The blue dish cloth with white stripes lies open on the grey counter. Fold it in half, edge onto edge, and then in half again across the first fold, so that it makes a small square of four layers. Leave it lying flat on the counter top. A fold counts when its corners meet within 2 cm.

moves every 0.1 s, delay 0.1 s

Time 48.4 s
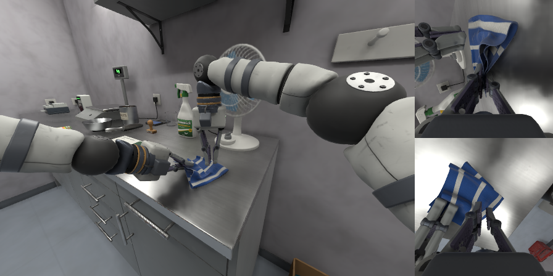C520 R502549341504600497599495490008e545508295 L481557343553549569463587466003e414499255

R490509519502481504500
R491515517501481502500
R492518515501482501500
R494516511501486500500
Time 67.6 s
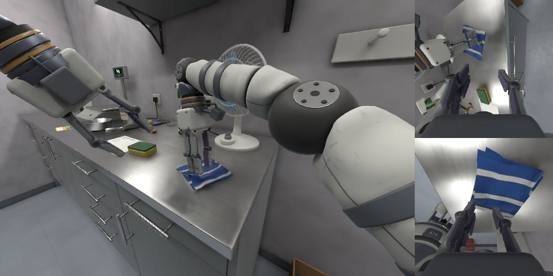C520 R495551332512598482565506576036e531510293 L459524315536580547444559442060e397505243

R498516503 L500500500
R500511501
R500507500
R500504500
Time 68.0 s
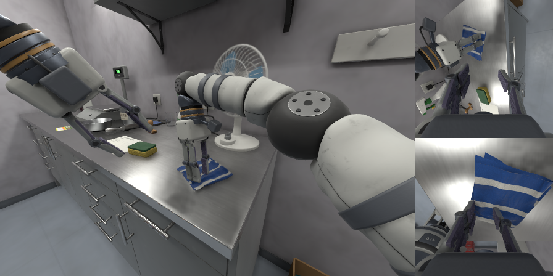C520 R494556333512598481564507576036e531513294 L459524315536581547444559442060e397504243

hold
hold
hold
R500496500
R500491499
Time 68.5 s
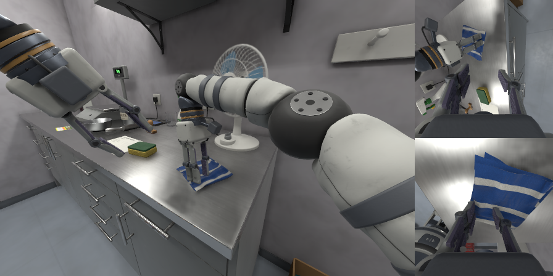C520 R494557333511598482564507576036e532513294 L459524315536581547444559442060e397505243

R502482498500499499500
R505476496500499499508
R513472492501500500500
R522472486502500500516e537474497
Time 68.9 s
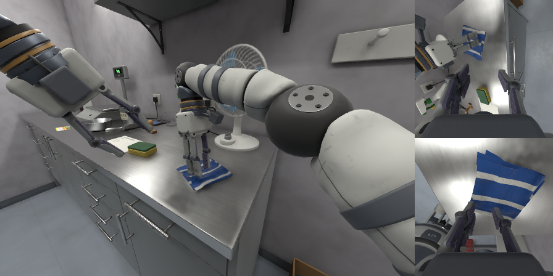C520 R495550332512598482564506577036e530511293 L459524315536581547444559442060e397504243

R530473482503499500500
R533474480504499500509
R534474479503499500500
R534473479503500500508
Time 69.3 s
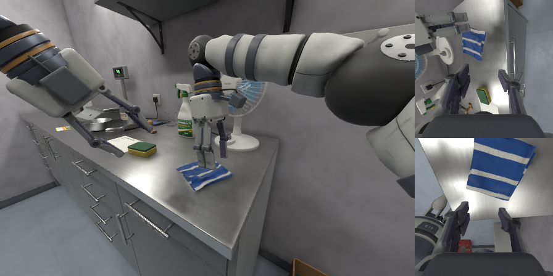C520 R506540326512598487563502577061e546500291 L459524315537581547444559442060e397505243

R533474480502500500500
R530476481502500500503
R524482485501499500500
R516487490501499499500
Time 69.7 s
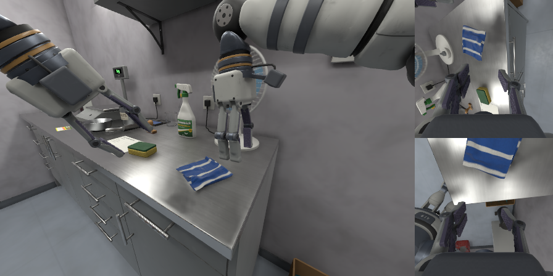C520 R517531319512599491563500578072e561493285 L459524315537581547444559442060e397505243

R508494495
hold
R501500500
hold
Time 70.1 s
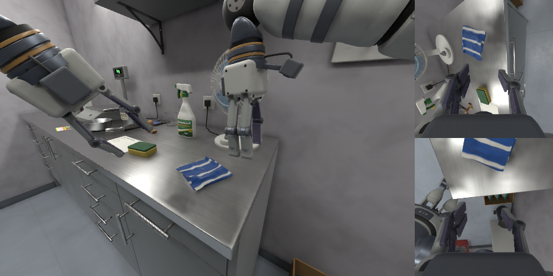C520 R521528316512599492562498578072e565491282 L459524315537581547444559442060e397505243

hold
hold
hold
hold
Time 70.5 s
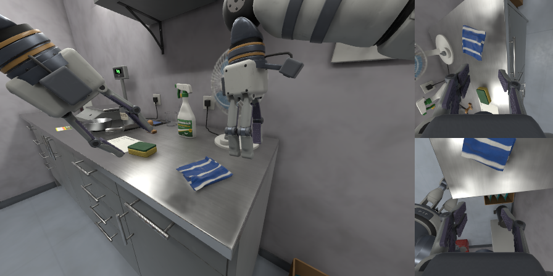C520 R521528316513599492562498578072e565491282 L459524315536581547444559442060e397504243

hold
hold
hold
hold
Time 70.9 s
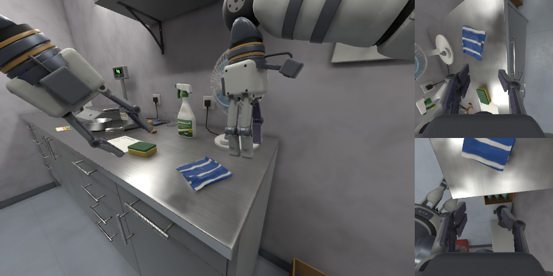C520 R521528316513599492562498578072e565491282 L459524315536581547444559442060e397504243

done
